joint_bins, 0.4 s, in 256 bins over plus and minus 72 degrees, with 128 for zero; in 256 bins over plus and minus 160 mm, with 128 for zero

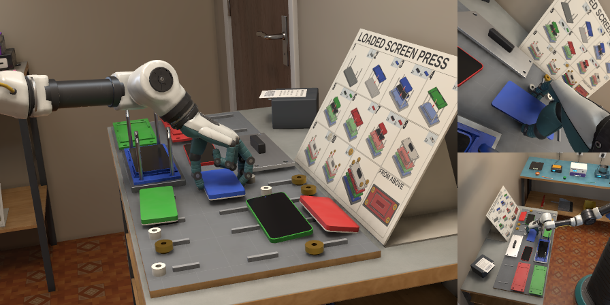R joints 46 16 36 -10 -50 28, 628 -458 891, -4 -6 -100, 83 -55 0, 61, tips 15 9 125, 24 86 126, 7 86 125, -10 41 61, -21 40 55. Torso joints 442. Base. Camera -129 -1319 1327, 64 70 -32, 72 -69 -7

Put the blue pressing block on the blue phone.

127 128 133 129 124 127 123 128 128 128 128 129 127 128 128 128 128 128 126 128 128 127 128 128 128 128
